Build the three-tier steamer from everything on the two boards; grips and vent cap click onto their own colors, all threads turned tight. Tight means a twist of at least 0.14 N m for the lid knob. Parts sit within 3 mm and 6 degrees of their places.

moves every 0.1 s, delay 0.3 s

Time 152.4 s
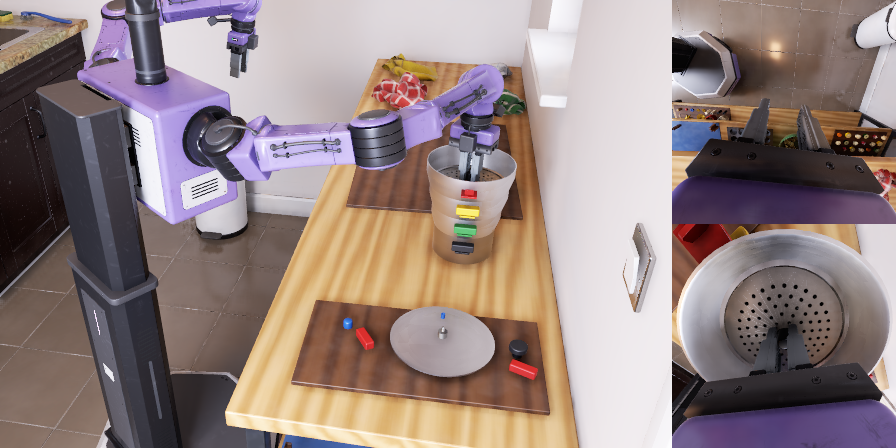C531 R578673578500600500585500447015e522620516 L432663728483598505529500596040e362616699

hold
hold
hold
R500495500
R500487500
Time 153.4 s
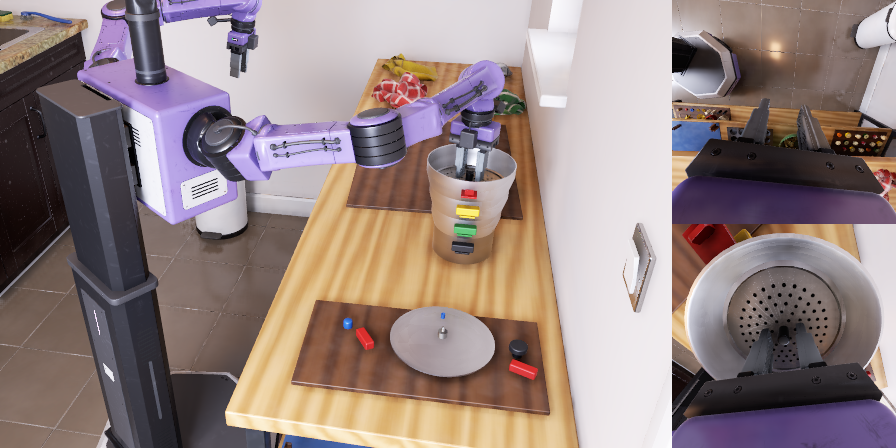C531 R578670578500600500585500447034e522619516 L433663728483598505529500596040e362616699

R512465458502500499500
R515474445503500499500
R516482438503500498500
R515490435504500498500
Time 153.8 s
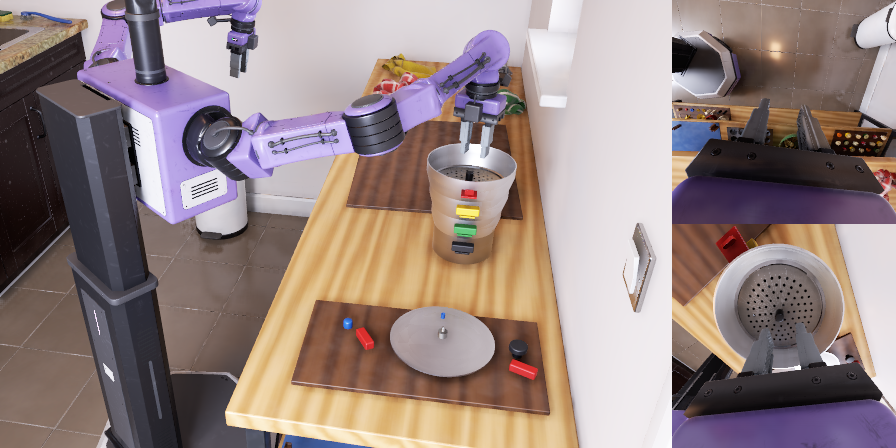C531 R579653575501600501585500448034e520613516 L432663728483598505529500596040e362616699

R515496434504500497500
R514503434504500497500
R513508434504500497500
R512514434504500497500
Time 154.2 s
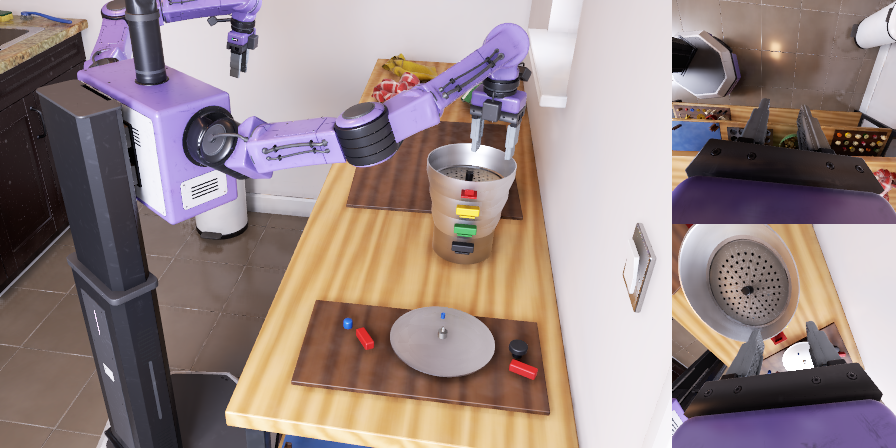C531 R584646555503600505585500448060e516614506 L432663728483598505529500596040e362616699

R511519435504500497500
R510524436504500497500
R508528438505500497500
R506532440505500497500e490532486 Le501500500
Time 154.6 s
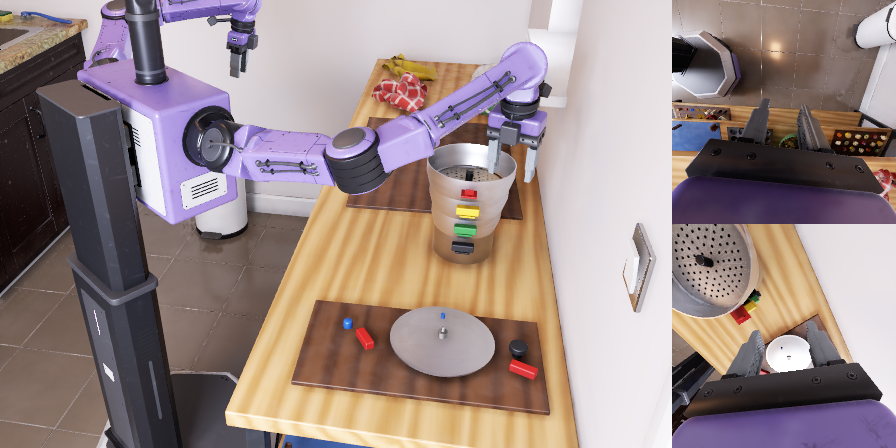C531 R589647532507599511585500448060e512622496 L432663728483598505529500596040e362616699

R505536441504500497500
R503540442504501497500
R501542445504501497500
R499545449504501497500
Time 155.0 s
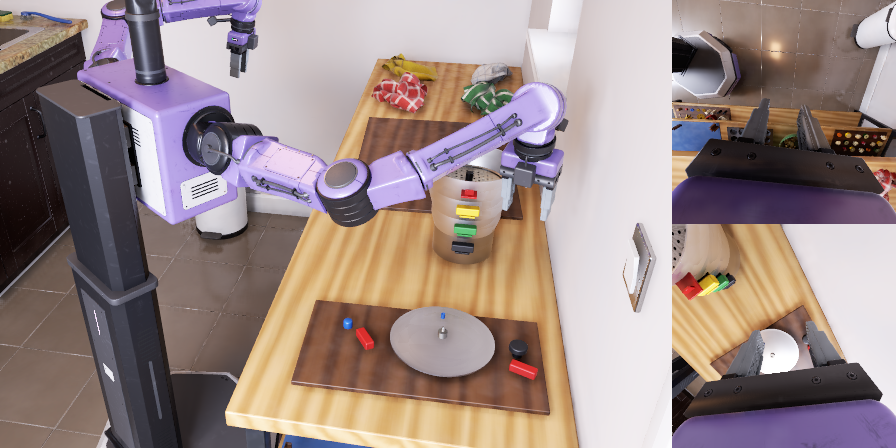C531 R592657509511598518585500448060e508636490 L432663728483598505529500596040e362616699

R498549452504500497500
R496552456504500497500
R494555460504500498500
R493555464503500498500
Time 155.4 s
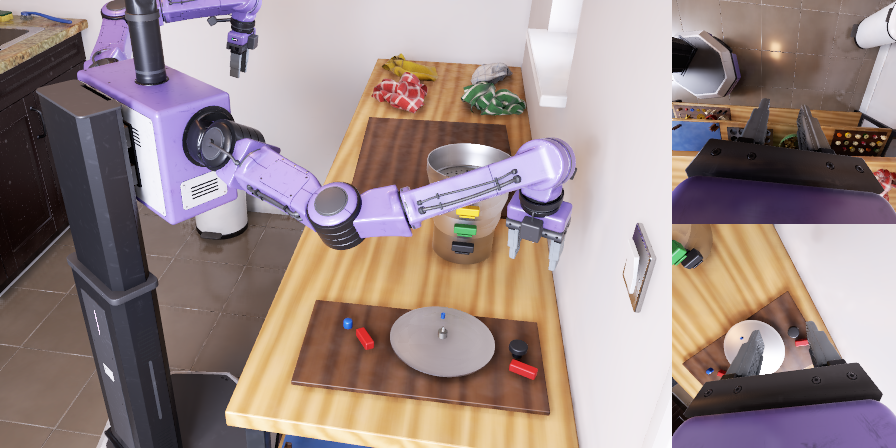C531 R592670492514596523585500447060e505643487 L432663728483598505529500596040e362616699

R492554468502500498500
R492548474502501498500
R493538480e495508498
R495525488
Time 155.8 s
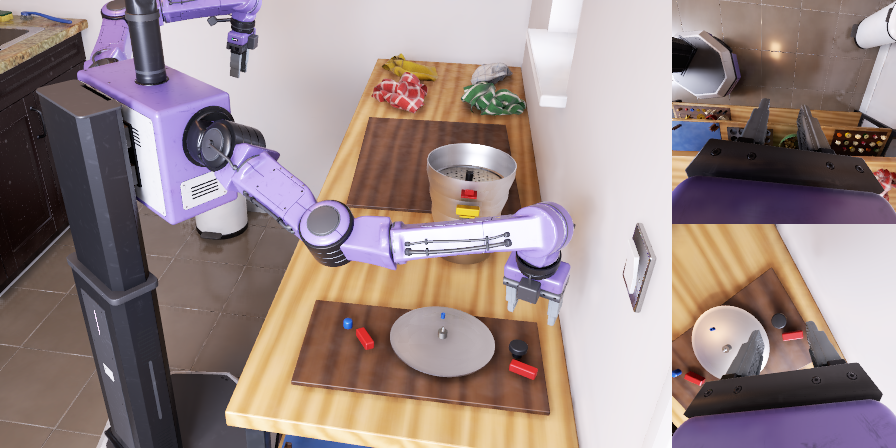C531 R590691476516595528585501448060e501651485 L432663728483598505529500596040e362616699

hold
hold
hold
R500500500
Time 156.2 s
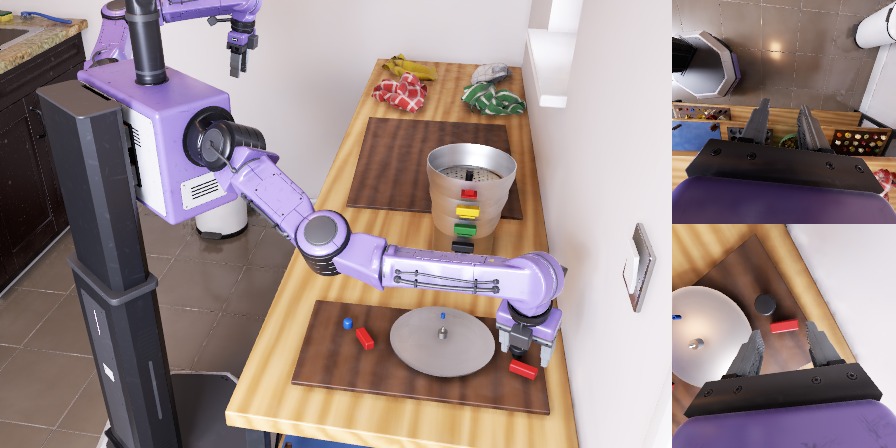C531 R588703470518594529585501447060e500654485 L432663728483598505529500596040e362616699

hold
R500501500
R501508502
R501515504
R502521506e500503502
R503522506e501501502
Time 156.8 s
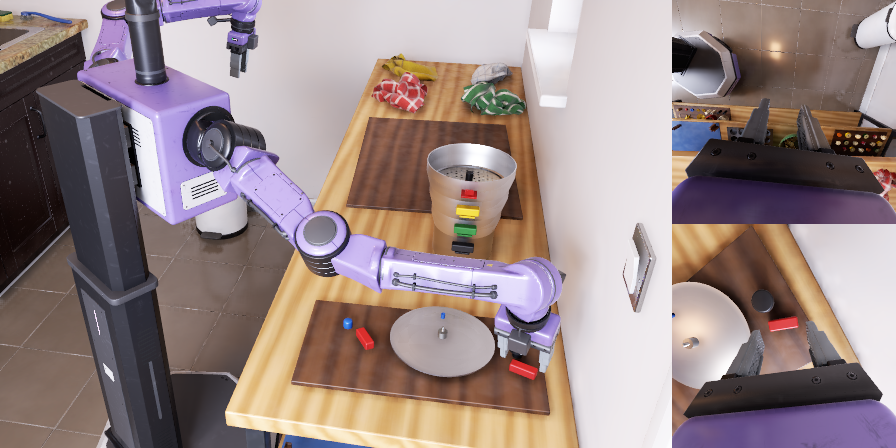C531 R587704470518594529585500447060e500654485 L432663728483598505529500596040e362616699

R503518505e501500502
R502513503e501498501
hold
R501503501
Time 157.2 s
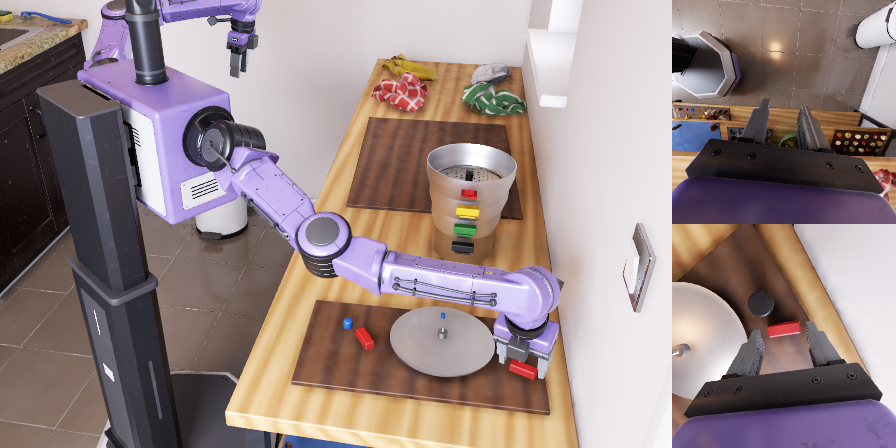C531 R588711471518594529585500447060e500655486 L433663728483598505529500596040e362616699

hold
R500500500500501500460
R500500500500501500460
R500500500500500500460
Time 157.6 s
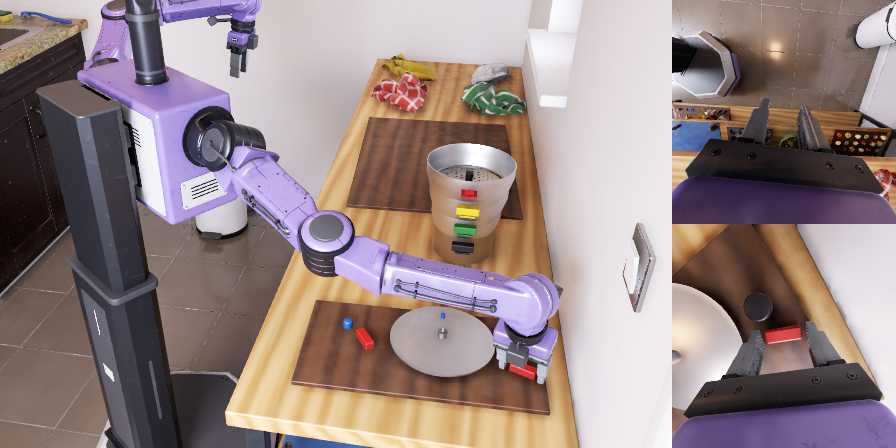C531 R589713472518594529585500447060e501654486 L432663728483598505529500596040e362616699

R500500500500500500490
R500500500500500500490
R500500500500500500490
hold
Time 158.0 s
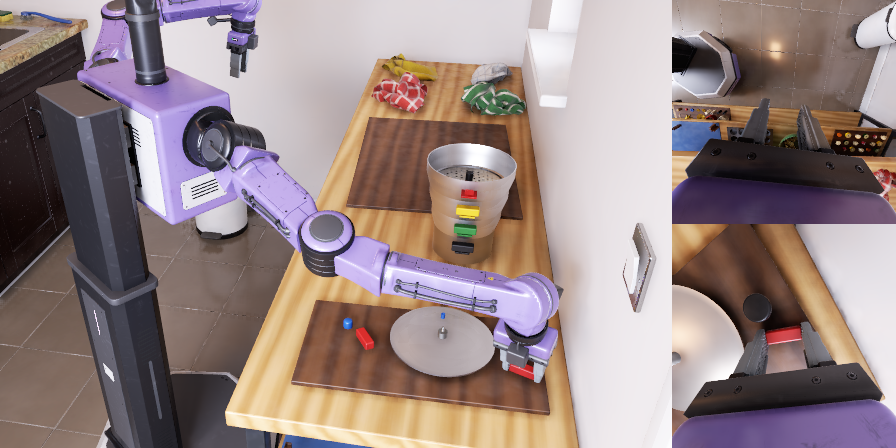C531 R589713472518594529584500446047e501654486 L432663728483598505529500596040e362616699

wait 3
R500493500
R499485501
R498477506500499500500
R496471515500498500500
R493463527500497500500
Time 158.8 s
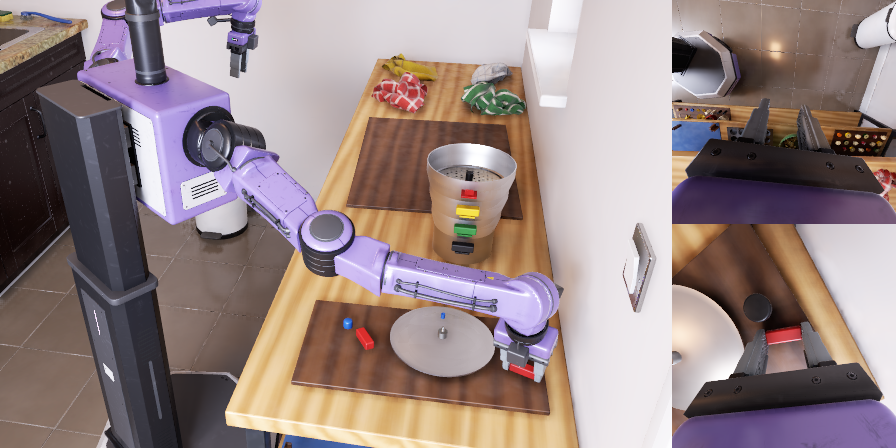C531 R589712472518594529584500446047e501654486 L433663728483598505529500596040e362616699

R491455539500495500500
R489451547500493500500
R487451551500492500500
R486452553500491500500
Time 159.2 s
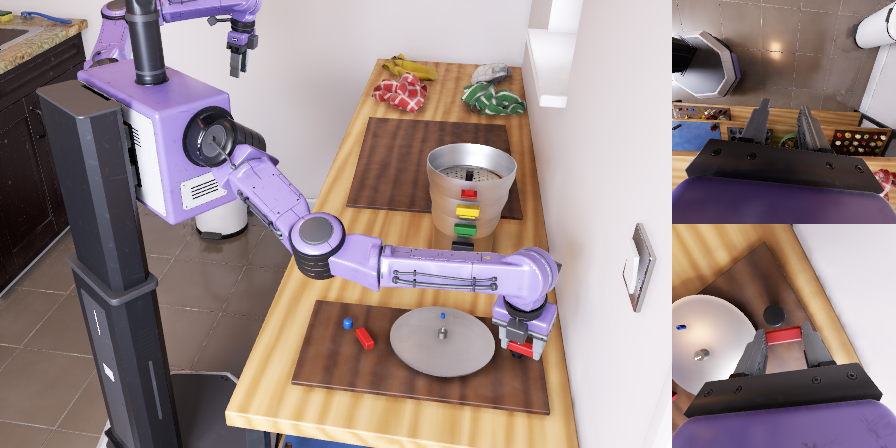C531 R588702478518594529586500448047e497654483 L432663728483598505529500596040e362616699

R486453554501490501500
R486455556501490501500
R486456557501490501500
R486458558501490500500
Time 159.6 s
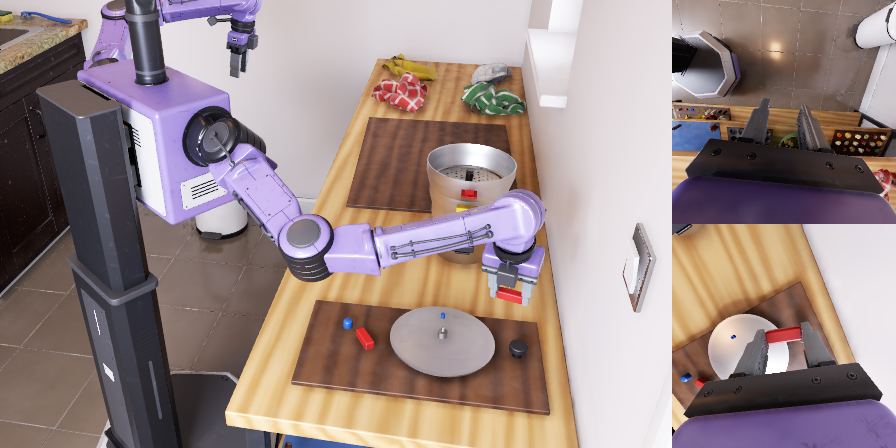C531 R584685495516594530590499456047e493653480 L432663728483598505529500596040e362616699

R486460559500490500500
R486461560500490500500
R485464561500491501500
R485470561501492501500
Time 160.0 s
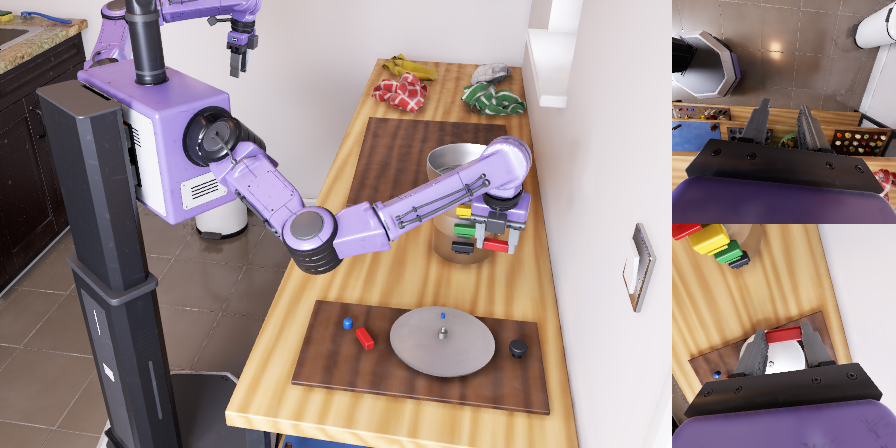C531 R579670514512594532594499467047e495649480 L432663728483598505529500596040e362616699

R486476557501494501500
R489484546501496500500
R492491533
R495496519
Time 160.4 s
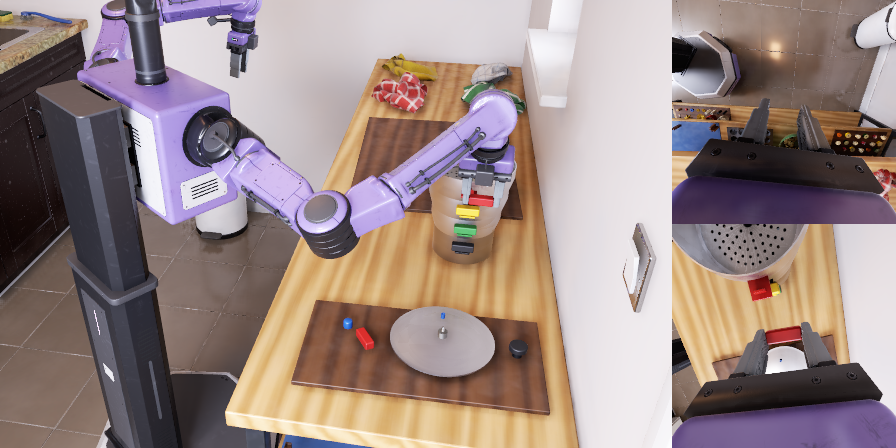C531 R574658538508594533598500478047e502642485 L432663728483598505529500596040e362616699

R498498510501499500500
hold
hold
hold
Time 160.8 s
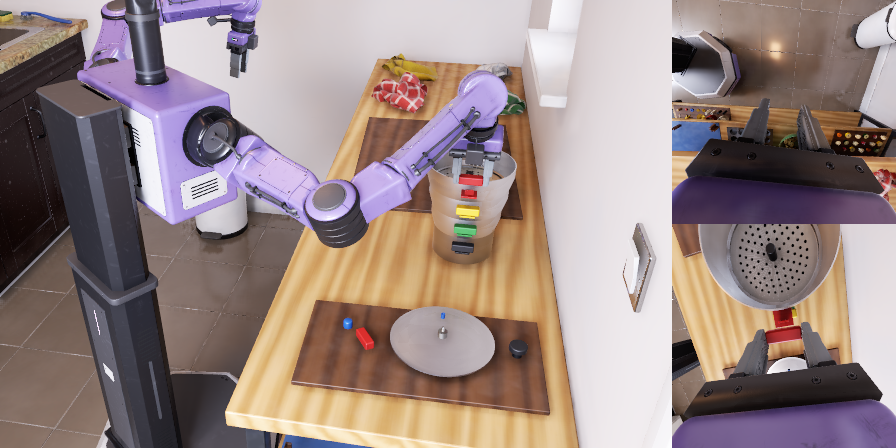C531 R572655547507594533598500480047e505640486 L432663728483598505529500596040e362616699

R500501503
R501502505
R502505507499500500500
R502508507
R502513506
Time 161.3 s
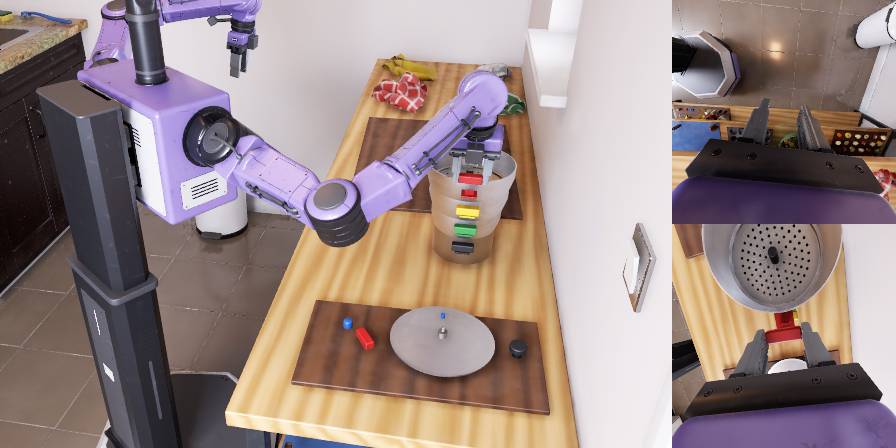C531 R572655547507594534598500480047e505639487 L432663728483598505529500596040e362616699

R501517504
R500516501
R500513500
hold
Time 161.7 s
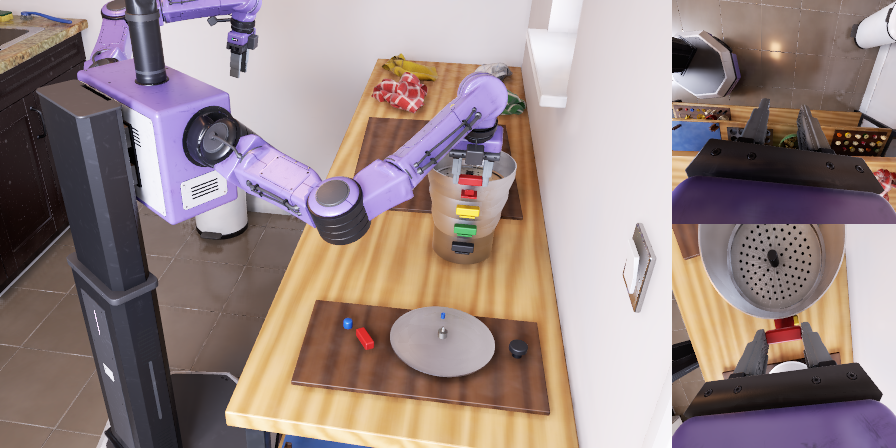C531 R573659550507594533598500480047e505639487 L432663728483598505529500596040e362616699

R500503500
hold
hold
R500506501
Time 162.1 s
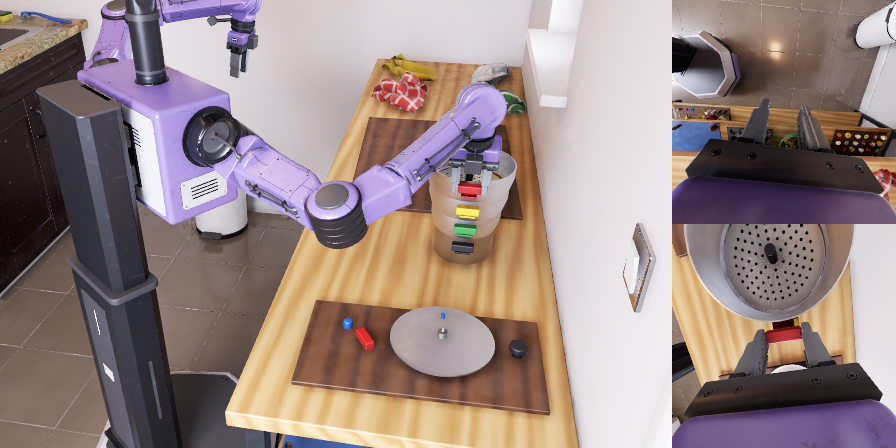C531 R573663550507594533598500480047e505640486 L432663728483598505529500596040e362616699

R500511501
R500514502
R500516503
R501516503
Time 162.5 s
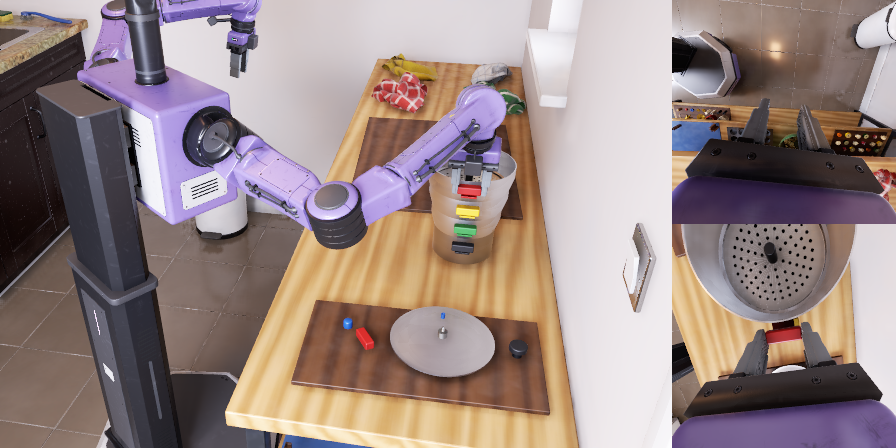C531 R573664550507594533598500480047e504641486 L432663728483598505529500596040e362616699

R501514503
R501509502
R500503501
R500498501
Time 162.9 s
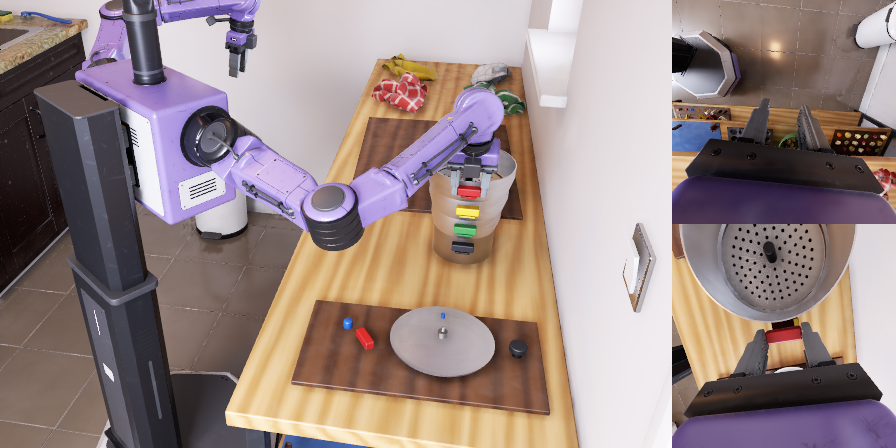C531 R572664550508593535598499480047e504641486 L432663727484599505529500596040e362616699

R500495499
R500494499
hold
hold
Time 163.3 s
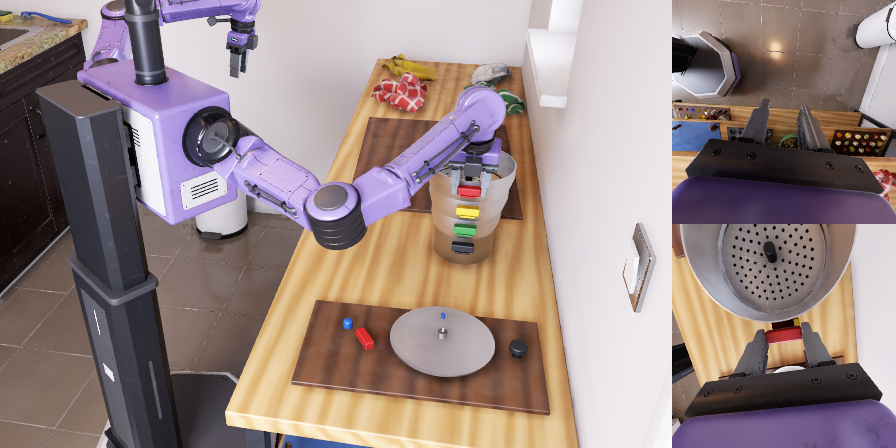C531 R573664550507594533598500480047e504641486 L432663728483598505529500596040e362617699

hold
hold
hold
hold
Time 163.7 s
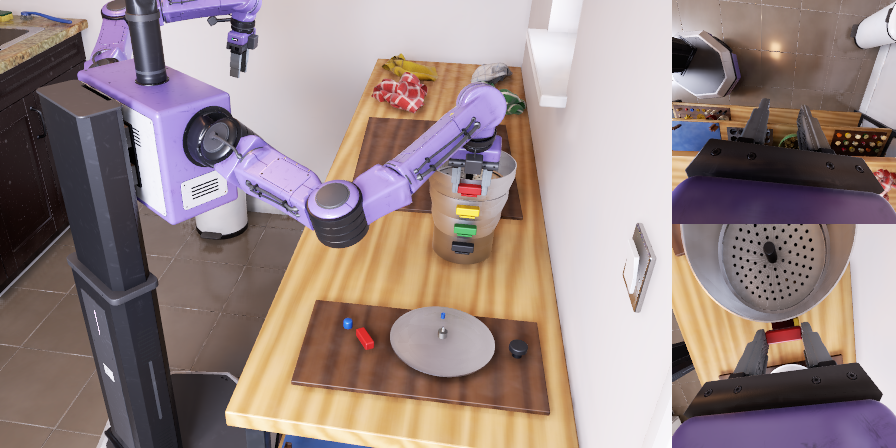C531 R573663550506595532598500480047e505640487 L432663728483598505529500596040e362616699

Re499495499
Re498493497
hold
Re497491497 Le501499500
hold
Re498491497 Le501501500
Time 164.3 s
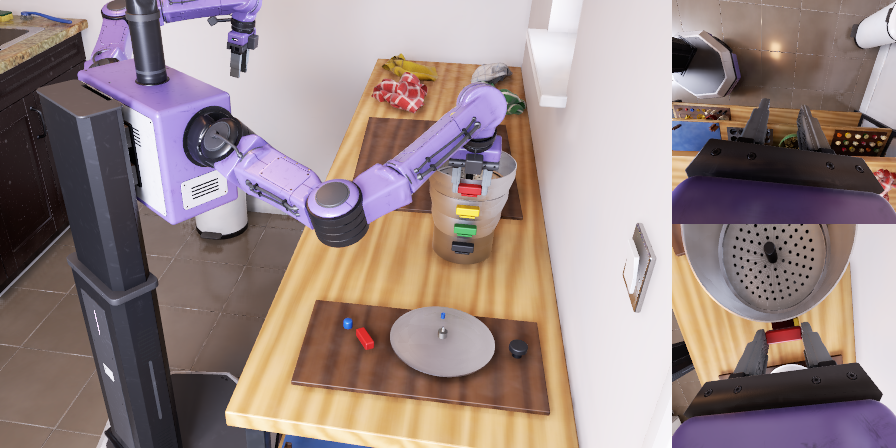C531 R573663550506594532598500480047e504638486 L433663728483598505529500596040e362616699

hold
Re498491498 Le500501500
hold
Re498491498 Le500501500
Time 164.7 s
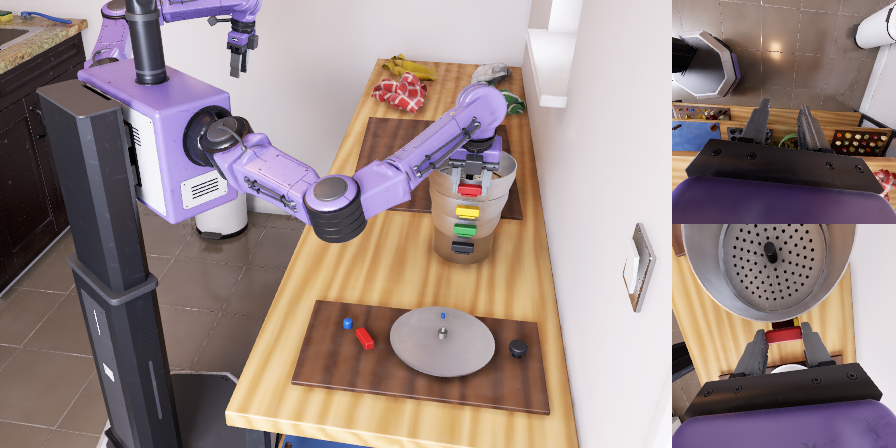C531 R573663550506594532598500480047e504636485 L433663728483598505529500596040e362616699

hold
Re498488499
Re497489498 Le500500500
Re497486499
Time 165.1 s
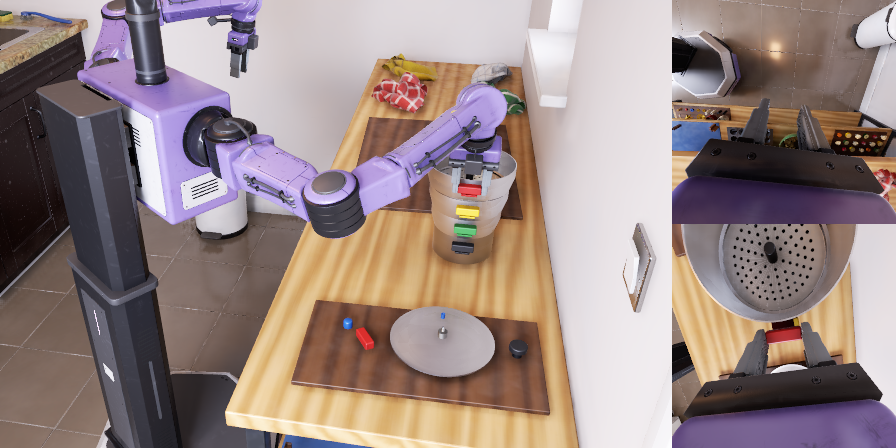C531 R573663550506594532598500480047e503633485 L433663728483598505529500596040e362616699

Re497485499
Re497487499
Re496485499
Re495482499
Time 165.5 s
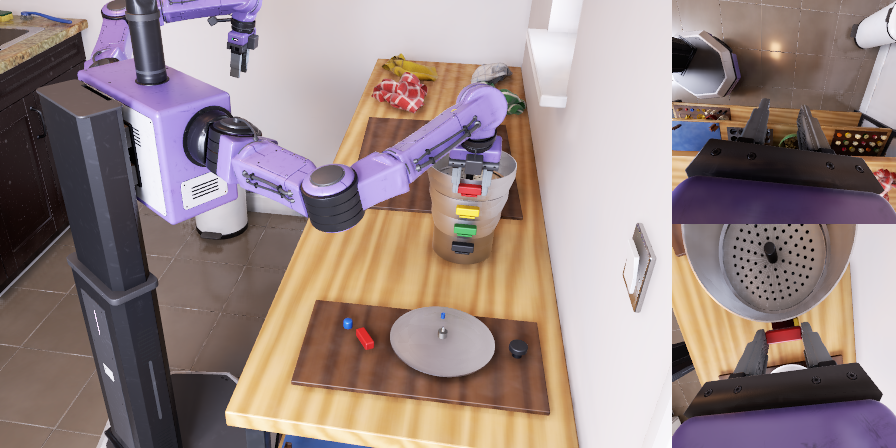C531 R573663550506594533598500480047e502631485 L433663728483598505529500596040e362616699

Re494480499
Re496480501
hold
hold
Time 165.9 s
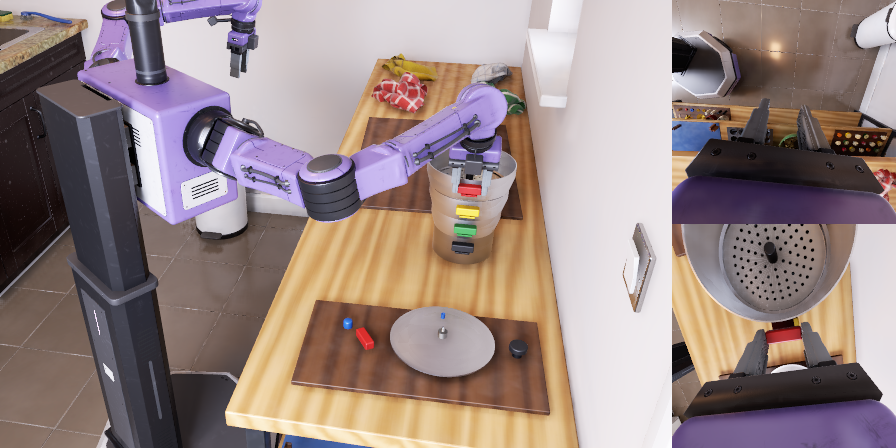C531 R573663550506594533598500480047e501626484 L433663728483598505529500596040e362617699

R500498500
hold
hold
R500500501
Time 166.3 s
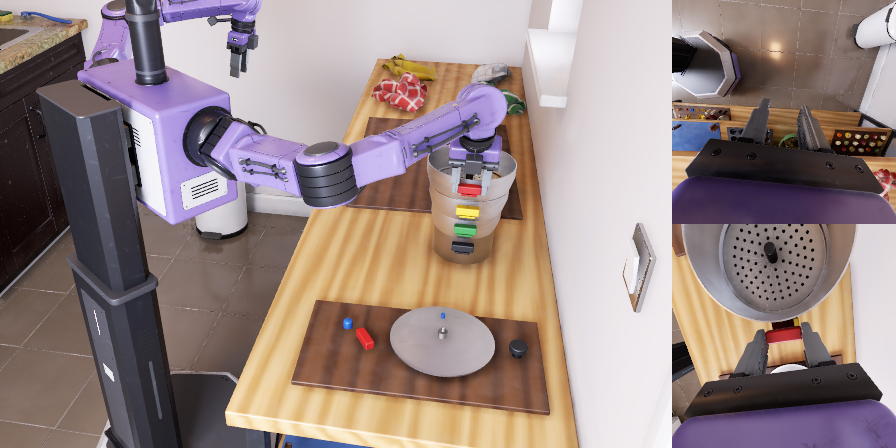C531 R572663550507594532598500480047e500621485 L433663728483598505529500596040e362617699

R501502501
R501503501
R501502500500499500513
R500501500
hold
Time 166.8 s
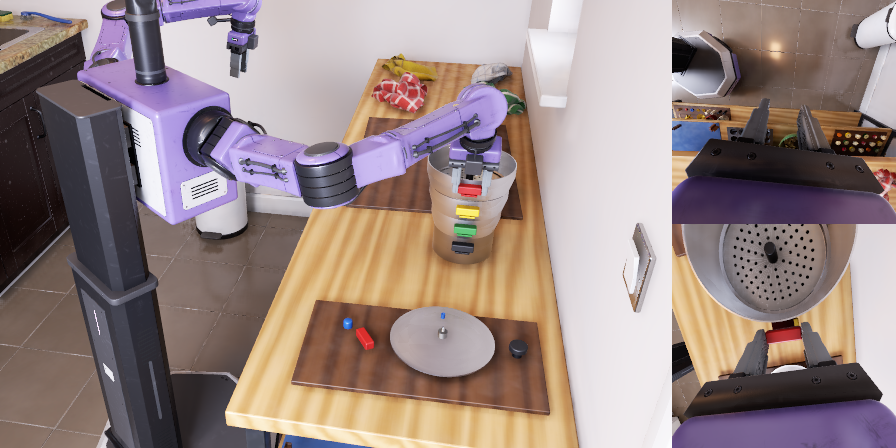C531 R573663550506594533598500480047e500621485 L432663728483598505529500596040e362617699

hold
R499499500e500504499
R499492497e500504499
R499485495e499506498
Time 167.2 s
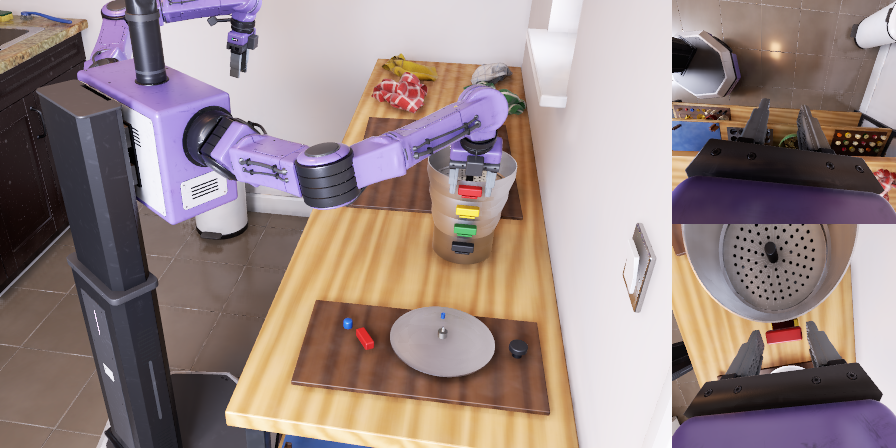C531 R573664550506594533598500481060e501622485 L432663728483598505529500596040e362617699

R498482493500501500500e499504498
R496484492499502500500e497503497
R490490490498503500500e491499493
R483497486496505501500e484495489
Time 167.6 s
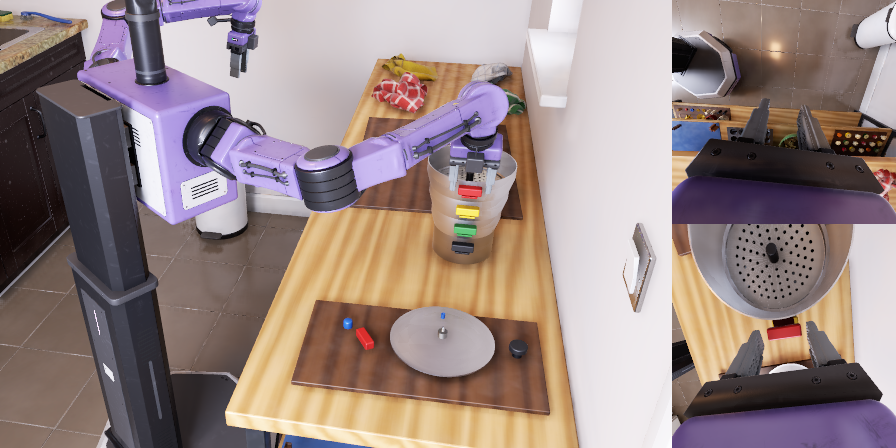C531 R573661549506594533598500481060e501623484 L432663728483598505529500596040e362617699

R471507481494511502500e475496483
R461517477491516503500e468495480
R456523477489519504500
R456526479488521505500
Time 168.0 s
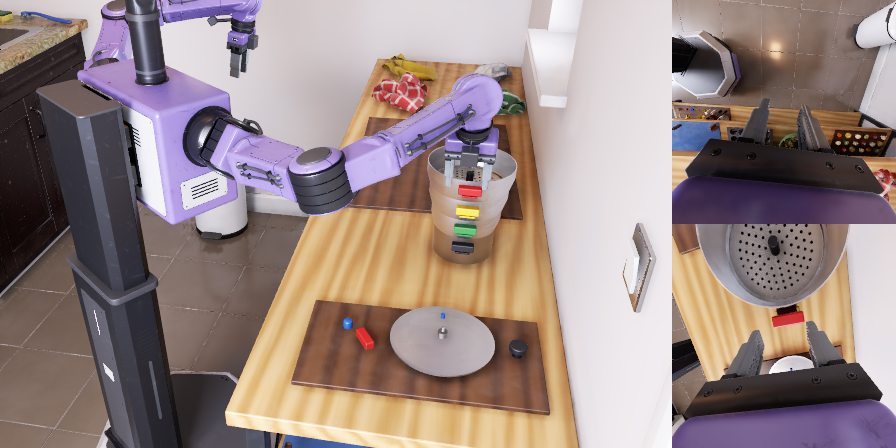C531 R569658545507595530597500477060e498623482 L433663728483598505529500596040e362616699

R457528483488521506500
R458529485488521507500
R456531488489520507500
R456531489491518507500
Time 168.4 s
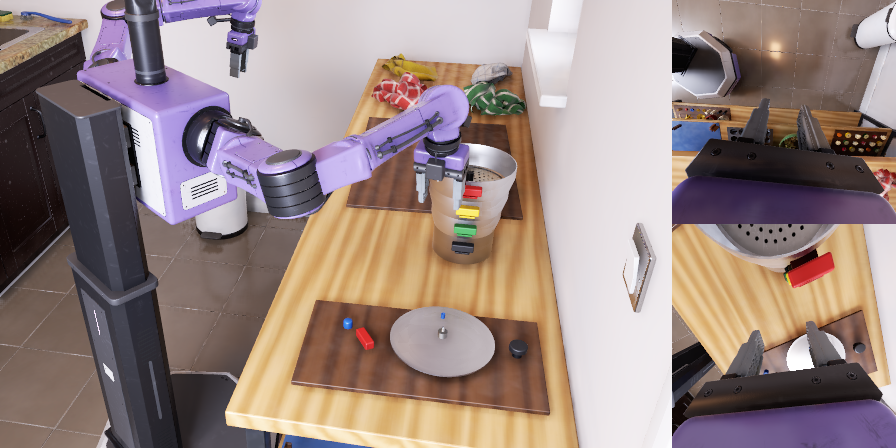C531 R554665538509598516589500455060e487620476 L432663728483598505529500596040e362616699

R462527492493514506500
R471521495495510504500e488494497
R483512498
R492506499
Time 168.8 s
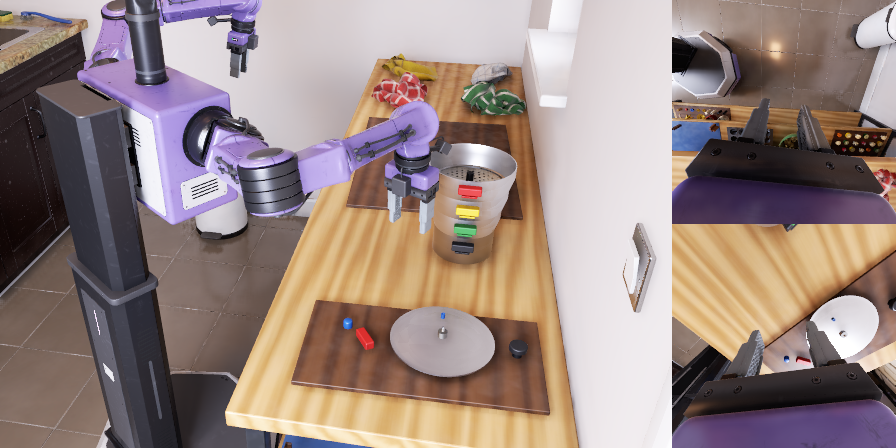C531 R539676534503600503577500436060e479618473 L432663728483598505529500596040e362617699

R497501500500500501500
hold
hold
hold
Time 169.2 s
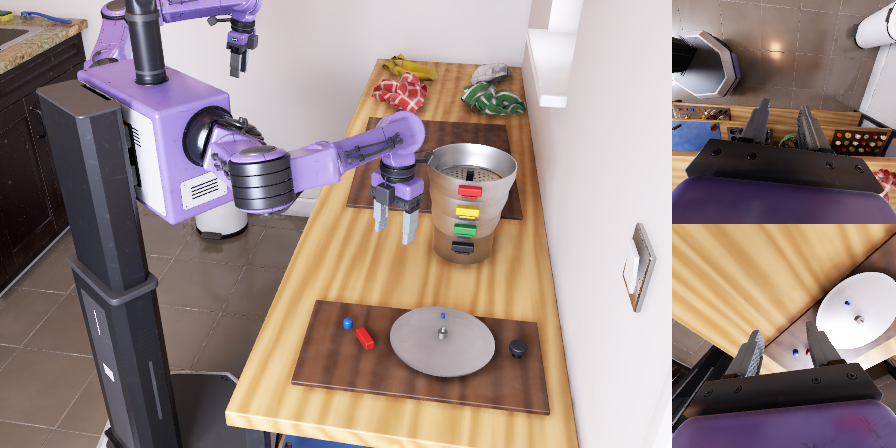C531 R533680533500600499573499431060e476617473 L432663728483598505529500596040e362616699

R501500500 B500500496
B500500485
B500500468
R500500498 L502499499 B500500452
B500500440
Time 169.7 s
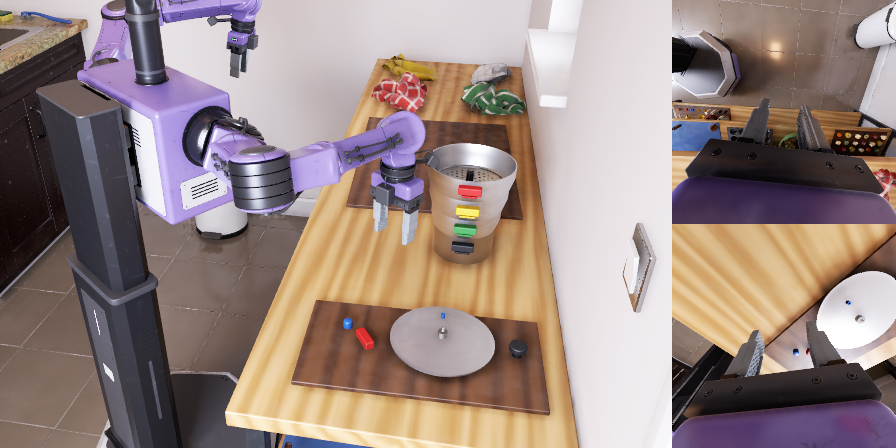C531 R533680532500600500572500431060e475617471 L433663728483598505530500595040e364617700

L502499498 B500500433
R499500499 L501500499 B500500430
B500500431
B500500437
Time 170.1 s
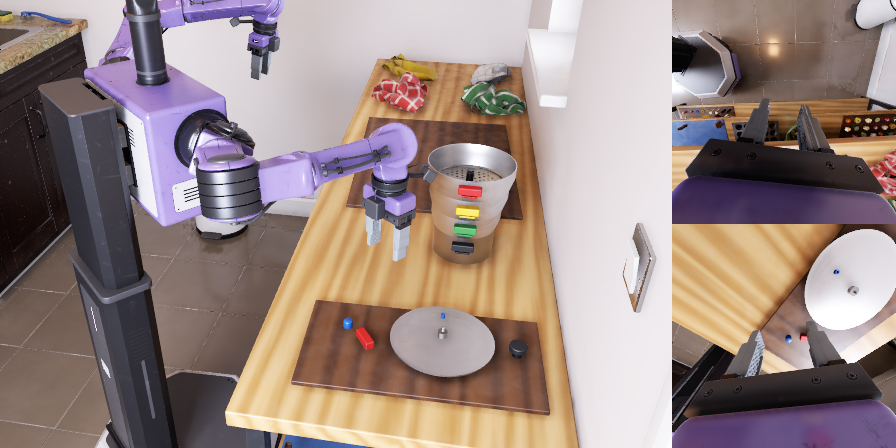C531 R527680516500600499563500422060e462617464 L453663722484598507541500591040e379616703

R500500500 B500500447
B500500461
L499500501 B500500477
R500499502 L498500502
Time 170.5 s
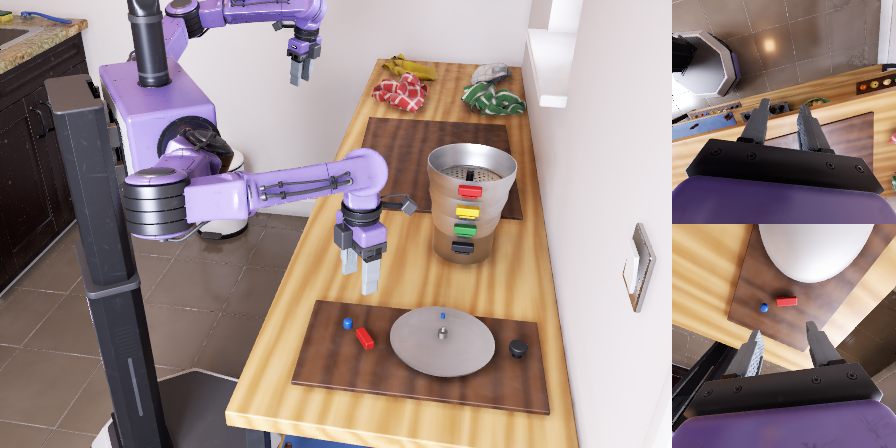C531 R511680489500600500544500410060e434617452 L485663706486598511560500580040e411616704

R501499502
hold
hold
hold
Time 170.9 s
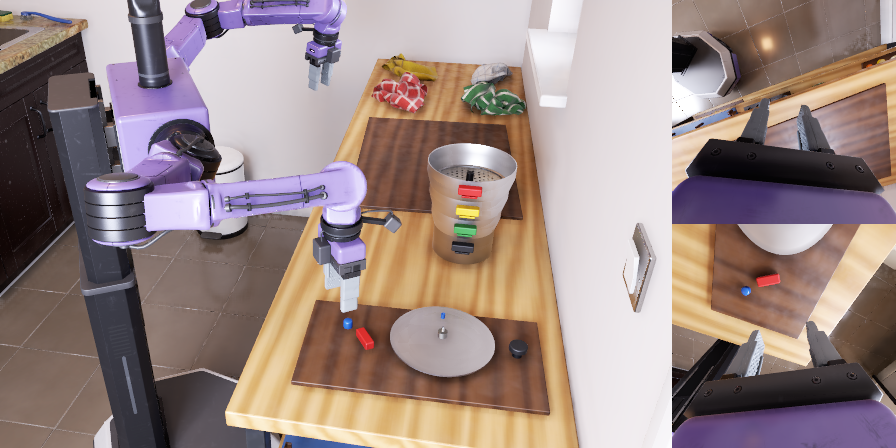C531 R506680483500600500539500408060e429617451 L492663701487598512565500576040e416616704

hold
hold
hold
R501502501
